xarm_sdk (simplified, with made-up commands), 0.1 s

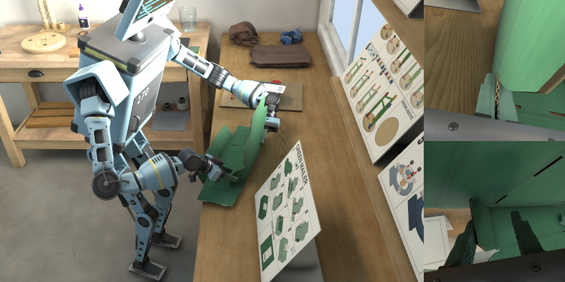R 511 -148 853, 60 51 -62, -65 76 1, 44. L 562 107 848, -2 -91 -41, -100 1 3, 2. Base. Camera 916 -1368 1938, -30 76 -58, 94 34 -4
right.set_servo_cartesian([510.5, -148.3, 852.7, 179.1, 52.0, -140.4])
right.set_gripper_position(343)
left.set_servo_cartesian([561.6, 107.4, 847.9, 175.8, -65.6, -86.6])
left.set_gripper_position(19)
base.move(0.0, 0.0, 0.0)

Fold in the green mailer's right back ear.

right.set_servo_cartesian([497.7, -108.7, 854.3, 180.1, 46.4, -136.1])
right.set_gripper_position(342)
left.set_servo_cartesian([561.3, 108.2, 843.9, 176.2, -65.9, -87.0])
left.set_gripper_position(3)
